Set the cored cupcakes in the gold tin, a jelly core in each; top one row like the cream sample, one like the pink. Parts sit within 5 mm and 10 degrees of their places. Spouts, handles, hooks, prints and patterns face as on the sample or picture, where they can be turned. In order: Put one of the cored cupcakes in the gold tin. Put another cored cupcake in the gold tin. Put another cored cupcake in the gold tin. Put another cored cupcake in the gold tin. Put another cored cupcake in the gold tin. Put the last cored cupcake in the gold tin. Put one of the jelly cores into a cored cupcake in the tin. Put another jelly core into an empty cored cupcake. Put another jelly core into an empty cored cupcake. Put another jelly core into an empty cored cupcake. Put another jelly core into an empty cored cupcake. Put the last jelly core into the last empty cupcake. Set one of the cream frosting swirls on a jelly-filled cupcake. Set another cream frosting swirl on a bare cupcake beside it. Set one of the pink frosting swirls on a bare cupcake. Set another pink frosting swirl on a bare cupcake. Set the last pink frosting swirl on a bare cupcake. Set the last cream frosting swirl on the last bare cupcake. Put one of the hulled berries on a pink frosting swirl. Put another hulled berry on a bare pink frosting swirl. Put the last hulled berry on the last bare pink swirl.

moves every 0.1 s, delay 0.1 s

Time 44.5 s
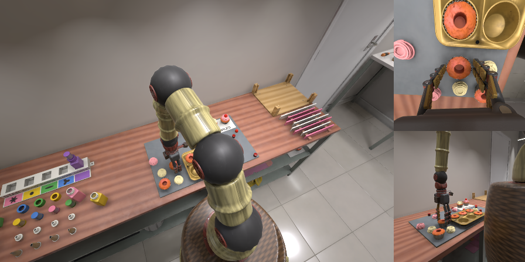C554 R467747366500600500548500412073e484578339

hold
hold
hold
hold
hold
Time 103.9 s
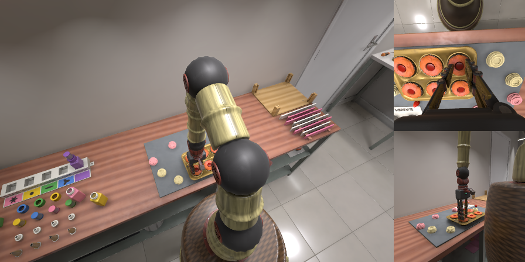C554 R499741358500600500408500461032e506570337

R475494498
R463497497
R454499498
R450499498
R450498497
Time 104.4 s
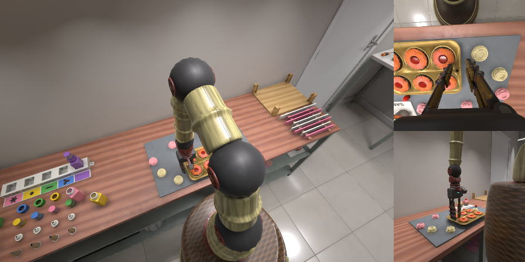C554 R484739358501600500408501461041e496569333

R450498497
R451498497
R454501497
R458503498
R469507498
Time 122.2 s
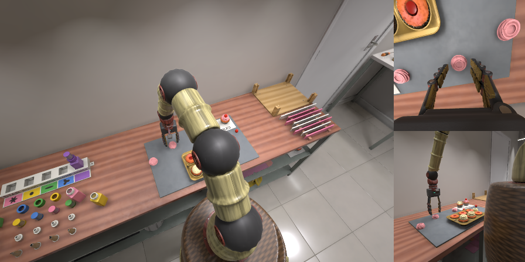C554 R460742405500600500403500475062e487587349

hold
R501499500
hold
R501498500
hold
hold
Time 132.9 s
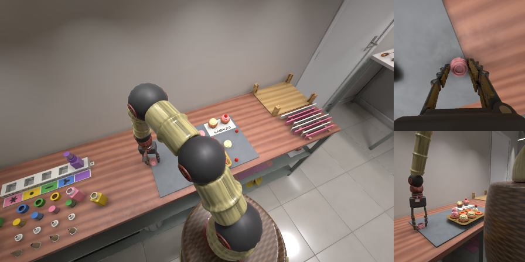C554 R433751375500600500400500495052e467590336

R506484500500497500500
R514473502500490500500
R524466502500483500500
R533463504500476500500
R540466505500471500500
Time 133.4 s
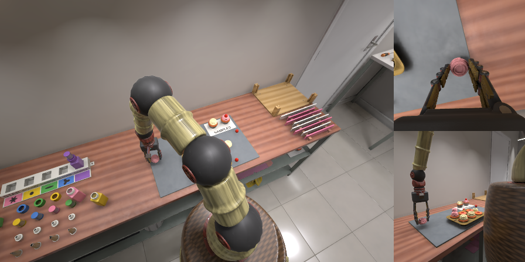C554 R438741376500600500402500481052e473581334

R543475506500469499500
R544485506500468499500
R543494506500467499500
R543498507500467499500
R544499506500467499500
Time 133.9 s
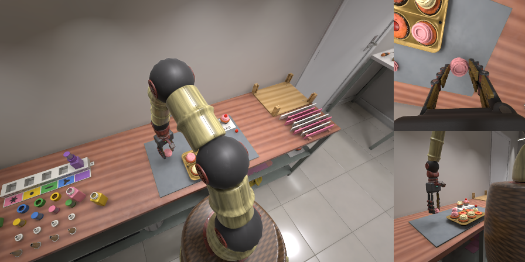C554 R459730379499600500428500430052e487569335

R544498506500467499500
R544499505500467499500
R544499506500467500500
R544499505500467500500
R543498505501467499500
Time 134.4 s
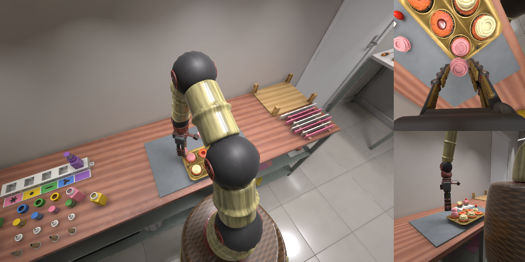C554 R483730382499600500482500402052e501567338

R543499505501467499500
R542500505500468499500
R537507504500471499500
R531514504500475499500
R520517502500484499500
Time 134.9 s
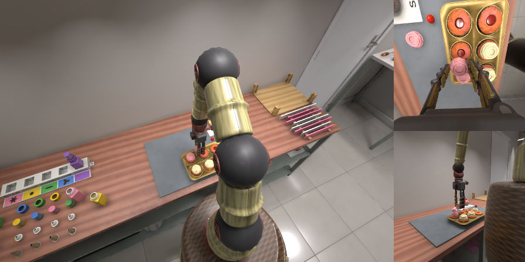C554 R504731386499600500540500408052e514567342

R509513501501492500500
R502506499
R500501498
hold
hold
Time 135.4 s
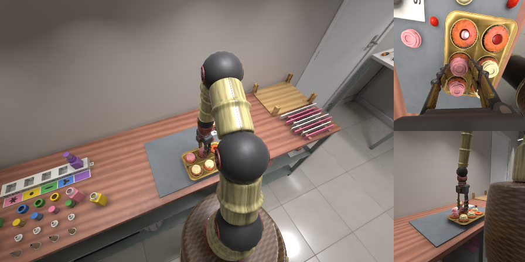C554 R510738386499600500554500416052e517572345

hold
hold
R499498498
hold
hold
R500499498
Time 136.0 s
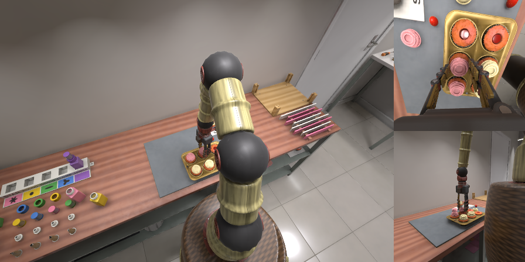C554 R510738386500600500554500416052e517572346

hold
hold
R500502498
R500505498
R500505498
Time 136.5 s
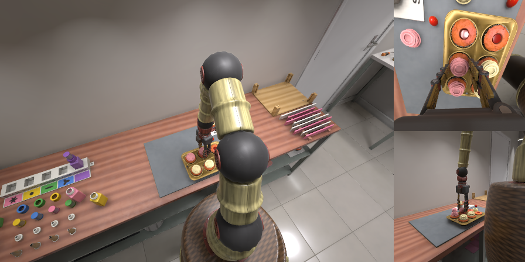C554 R510738386500600500554500416052e517573346

R500503499500500500510
Re496503507
hold
hold
hold
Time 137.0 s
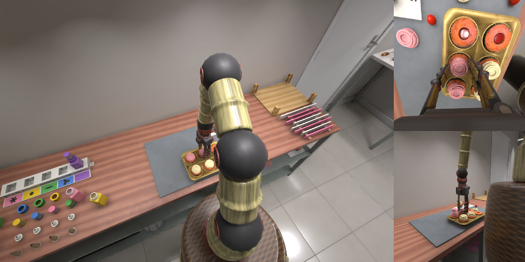C554 R510741386500600500554500416053e516574348

hold
hold
hold
R500492499
R500485499
R500479500
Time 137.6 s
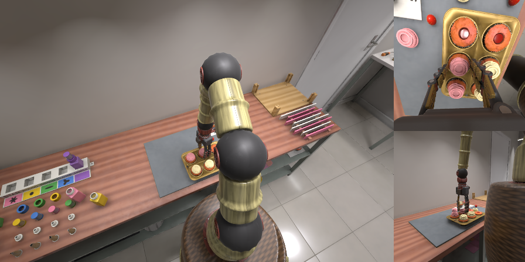C554 R510740386500600500554500416062e516573347

R499477502
R499483512
R498492523
R497498537
R496499547
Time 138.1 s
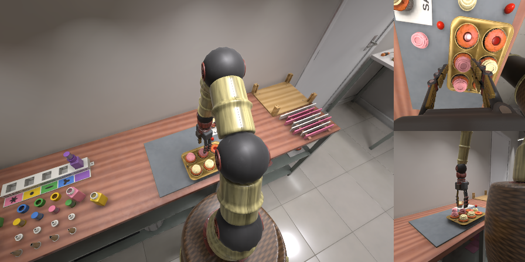C554 R510731392500600500554500416062e517569346

R496501550
R497505549
R497514545
R497521540
R498521529
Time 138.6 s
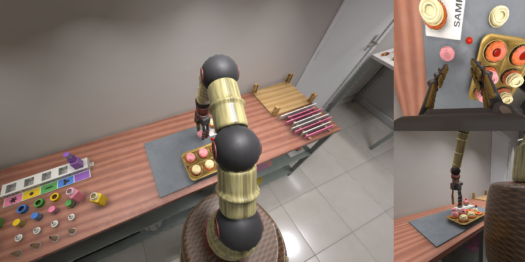C554 R508735418500600499554499416062e517581356

R498514519
R499506507
hold
R500497499
R500498499
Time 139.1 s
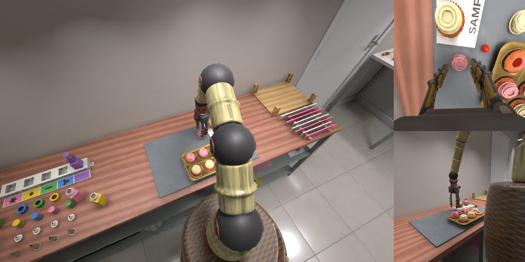C554 R507742427500600499554500416062e516591361

R500500499
R500506499
R500513499
R500516498
R500514498
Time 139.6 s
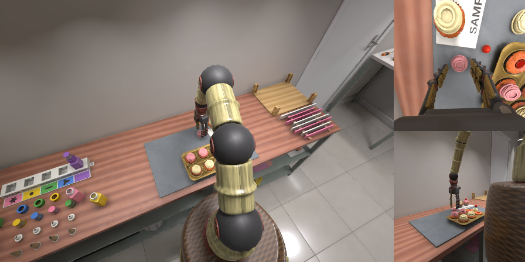C554 R507745427500600500554500416062e516594363

R500509498
R500505498
R500501499
hold
hold
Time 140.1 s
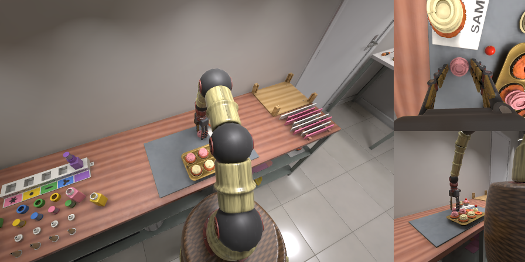C554 R507751427500600500554500416062e516598364

R500498499500500499489
hold
hold
R500498498
hold
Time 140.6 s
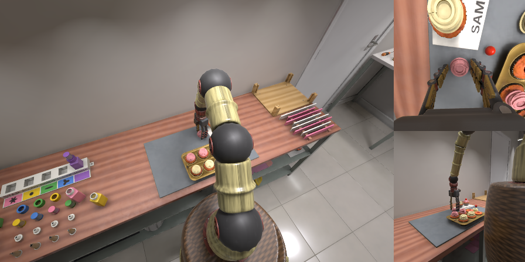C554 R507751427501600500554499416060e516598364

hold
hold
hold
R500492498501501500500
R500484497501503500500
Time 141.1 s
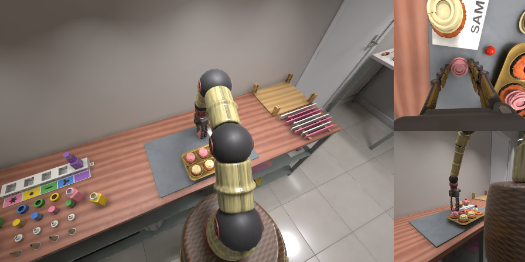C554 R507751427501600500554499416052e516598364

R502473495500509500500
R505468492499517500500
R507470490500525500500
R507479487500531500500
R507489487500533500500
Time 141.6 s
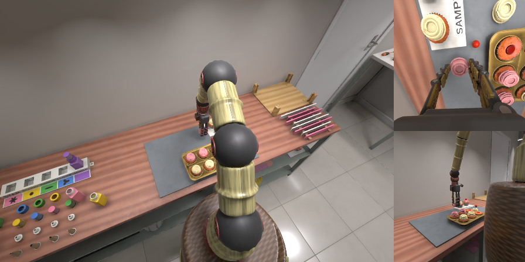C554 R510738424500600500526500404052e517587359

R508496488500533500500
R508499487499533500500
R508498487499533500500
R508498486500532500500
R508498485500532500500
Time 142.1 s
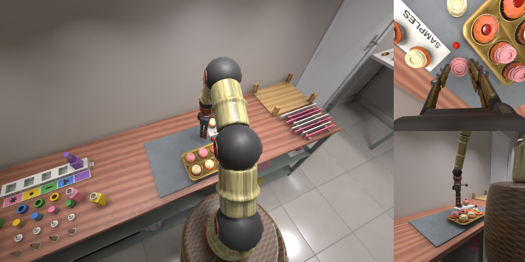C554 R514737418500600500465500406052e520582356

R508497487500533500500
R508498486500533500500
R508499487500533500500
R508498487500533500500
R508498487500533500500
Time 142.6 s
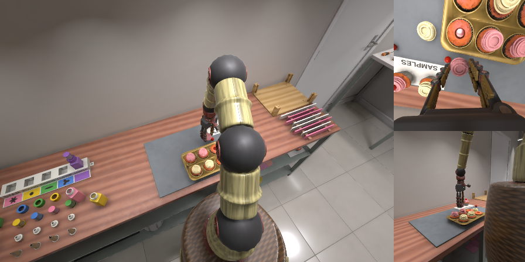C554 R518737411500600500417500444052e522579354

R508498486500533500500
R508498486499532500500
R508498486499532500500
R508498487500533499500
R508498487500533499500
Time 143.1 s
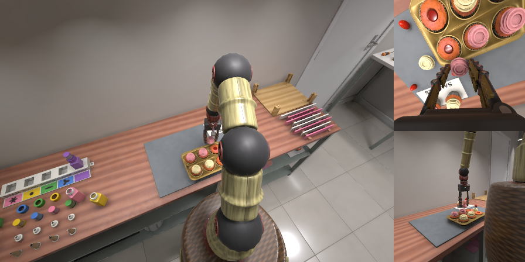C554 R522736405500600500400500502052e525577352

R508498486500533500500
R508498486500533500500
R508498487500533500500
R508499487500533500500
R507498487500531500500
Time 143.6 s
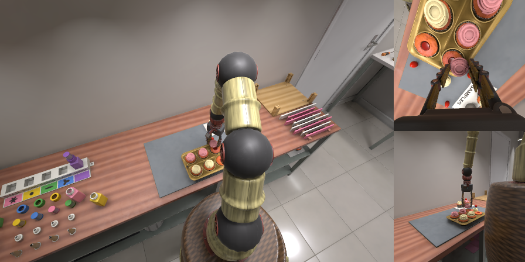C554 R527736398500600500420500560052e527575350

R506498488500528500500
R505501491500521500500
R503504493500514500500
hold
R500500498
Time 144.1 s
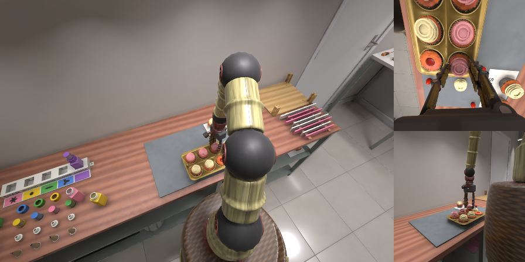C554 R529738394500600500450500587052e529574349

R500498499500500500500
hold
R500498499
R500502499
R500505499
R500505499
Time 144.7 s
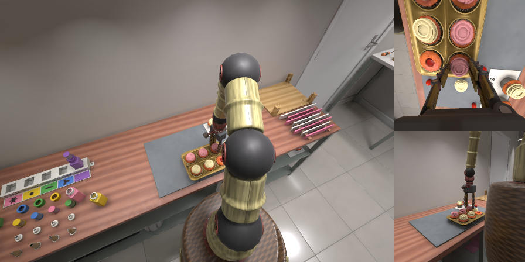C554 R530739394500600500450500587052e529575349

R500502499501500500510
R500500499
hold
hold
hold
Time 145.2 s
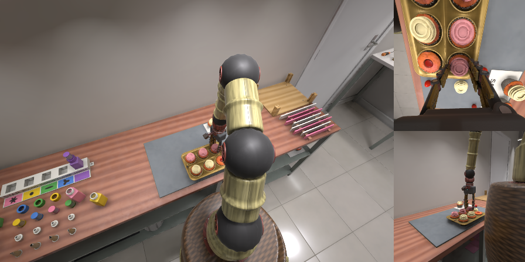C554 R530741394500600500450500587054e529576350

hold
hold
hold
R500492498
R501485499
R508478504
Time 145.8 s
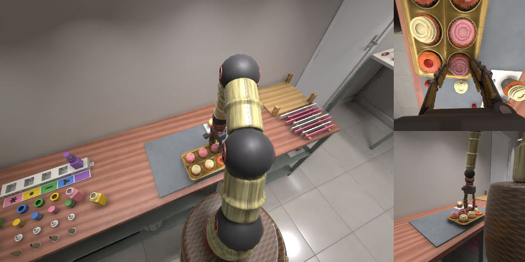C554 R530740394500600500450500587062e529576349

R516477508
R528485515
R537498521
R539513523
R534522520
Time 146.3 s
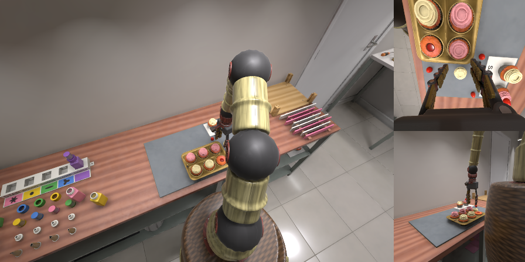C554 R541732401499600500450499587062e537573349

R521522512
R509515504
R502506499
hold
Re499502508
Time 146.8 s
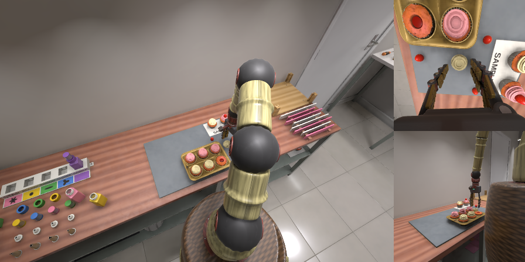C554 R551742407499600500450500587062e542583354

hold
hold
R499506499
R499513499
R499516498
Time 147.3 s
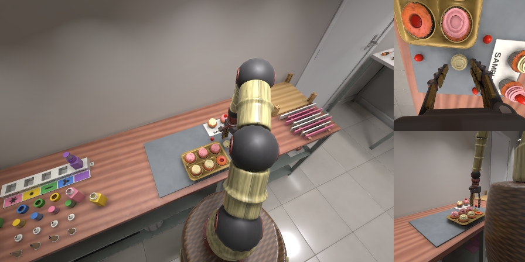C554 R551743407500600500450500587062e543583355

R500514499
R500510499
R500506498
hold
hold
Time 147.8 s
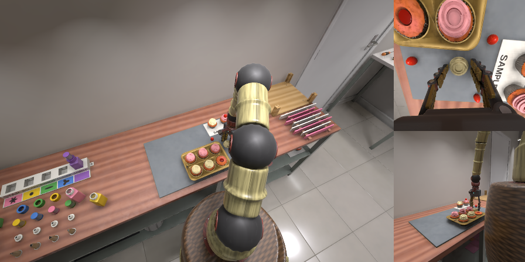C554 R551751407500600500450500587062e543589358

hold
R499498499500500499489
hold
R500498499500500500500
hold
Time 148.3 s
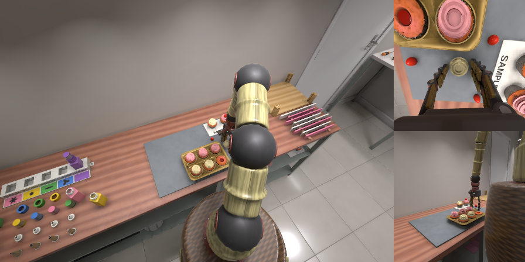C554 R551751407501600500450500587062e543589358

hold
hold
hold
hold
R499492498
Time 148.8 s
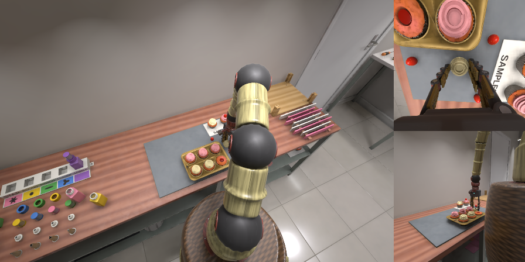C554 R551751407500600500450500587052e543589358

R499485498
R498473495
R497464490500499500500
R492461478500496500500
R487466466500493500500
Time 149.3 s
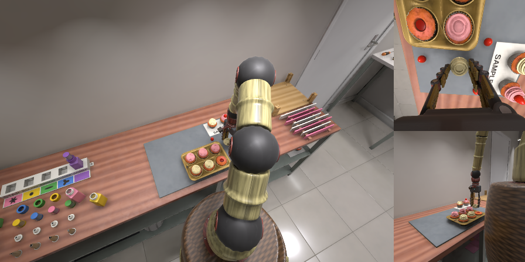C554 R550739404500600501449500586052e542580353

R484476457499492500500
R483487454499491500500
R482502453499491500500
R483513457499492500500
R488517467499494500500
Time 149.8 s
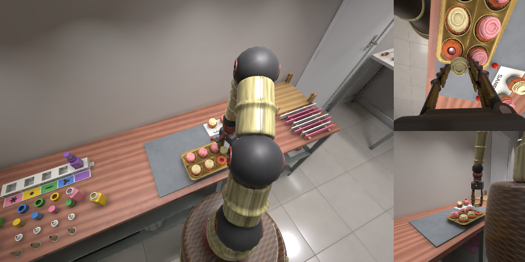C554 R541733382501600500436500577052e537567342

R493514479500496501500
R496507489
hold
hold
hold
R500501498
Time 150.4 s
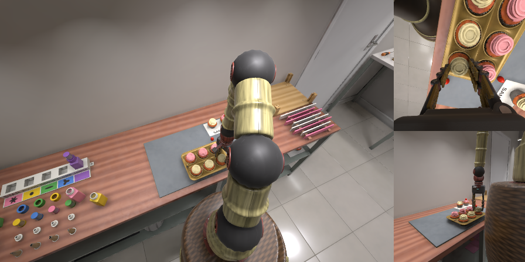C554 R538738374500600500433500574052e535569343

R500505499
R501505499
R500503499500500500510
hold
hold
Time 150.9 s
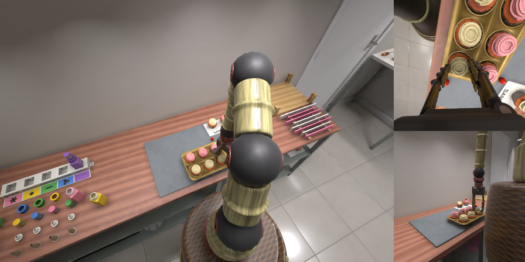C554 R538740374500600500433500574052e536571344

hold
hold
hold
hold
hold
R500493499
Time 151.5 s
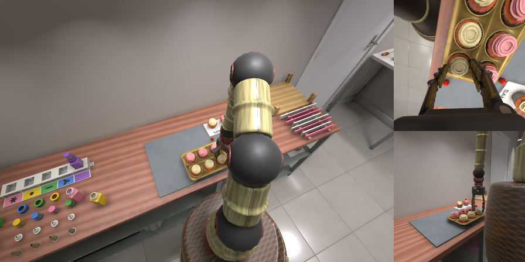C554 R538740374500600500433500574062e535571344

R501487498500500500470
R503478499
R507474499
R518479502
R529489503
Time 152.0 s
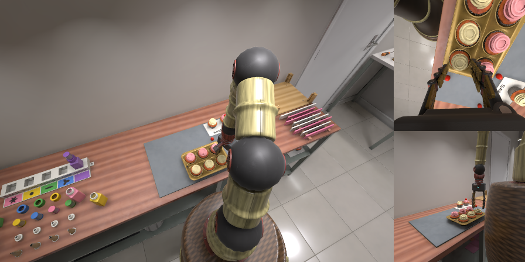C554 R540733375500600500433500574061e536565339

R539500505
R542508506
R535518504500500499500
R524525502
R512523499
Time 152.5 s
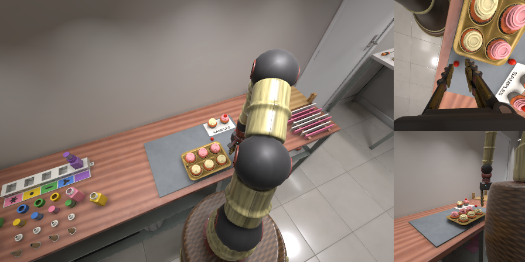C554 R558735378499600500433500574032e548568340

R503514499
R499505498
R499501498
hold
hold
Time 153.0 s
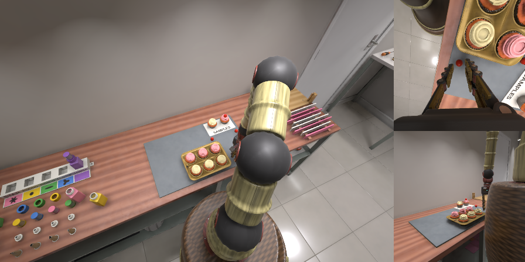C554 R561742378500600500433500574032e551574344

R500506499
R500514499
R500517499
R500515499
R500511498
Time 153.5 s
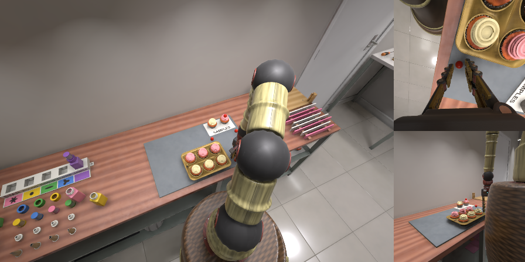C554 R561747378500600500433500574032e552579347

R500506498
hold
hold
R500498499500500500491
hold
hold
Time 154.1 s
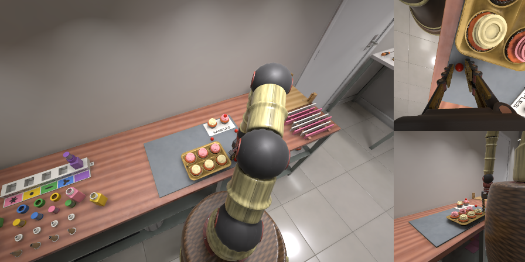C554 R561751378500600500433500574032e553582349

hold
hold
hold
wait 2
R499496499
R499494499
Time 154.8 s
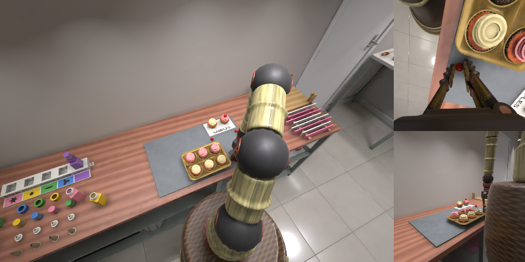C554 R561751378500600500433500574023e553582349

R500491498
R500490498
R500493499
hold
hold
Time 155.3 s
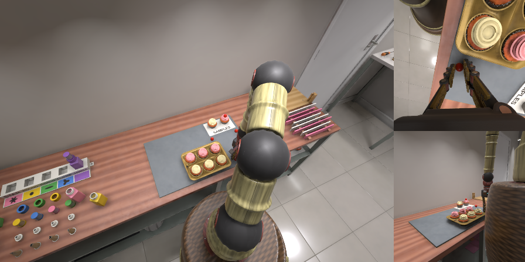C554 R561748378500600500433500574023e552579347

R500493499
R499485499
R493474502501497500500
R486468505500495500500
R475467511500491500500
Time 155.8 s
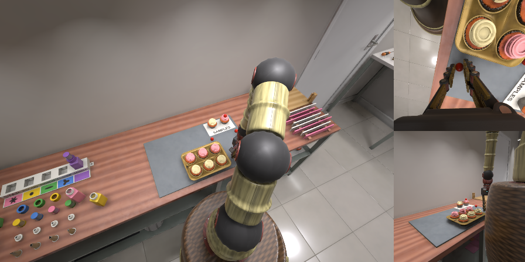C554 R560743378500600500431500573023e550575344

R466472516500487500500
R460481520500485500500
R458490522499485501500
R458496521499485501500
R462499519500485501500
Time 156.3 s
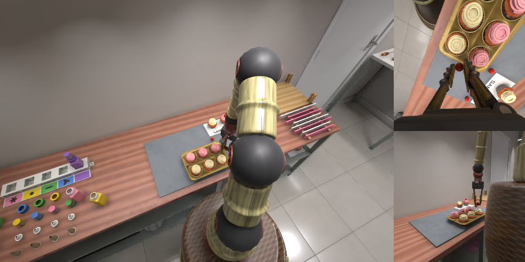C554 R542731388501600500417501555023e537567343

R472501513501489501500
R483503507501493501500
R492502502
hold
hold
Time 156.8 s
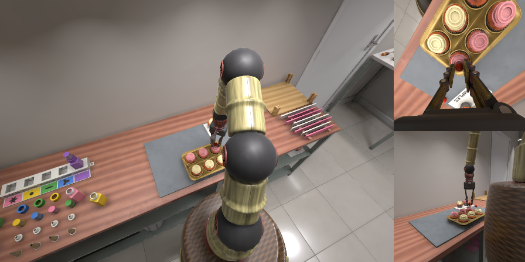C554 R530732394500600500408500540023e529570346

R501503498
R500507498
R500507499
R500503499500500500506
R500500498
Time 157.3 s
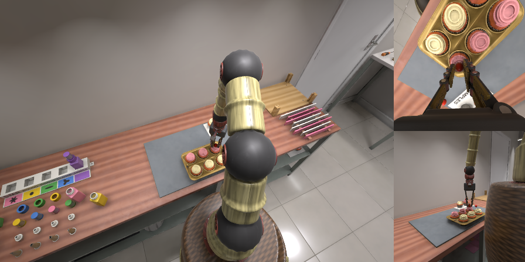C554 R529735395500600500408500540023e529572347

R500499498
hold
hold
hold
hold
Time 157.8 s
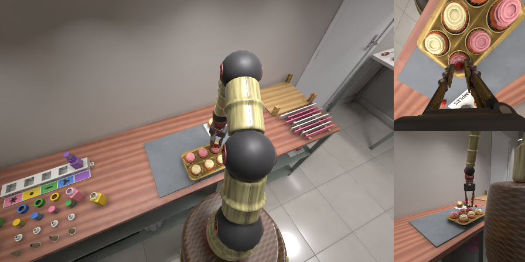C554 R530735394500600500408500540029e529572347

hold
R500491498
R501484499500500500503
R503476502501498500500
R507474506500496500500
